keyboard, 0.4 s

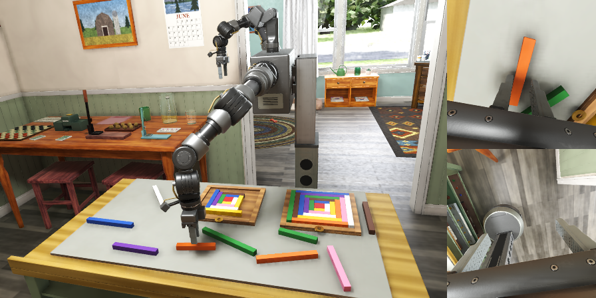R -24 273 2069, 0 100 0, 26 0 96, 110. L -150 652 908, 0 100 0, 10 0 100, 28. Base. Camera 711, -3 35 94, 100 8 0

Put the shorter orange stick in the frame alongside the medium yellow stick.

L> a2 f9 s1
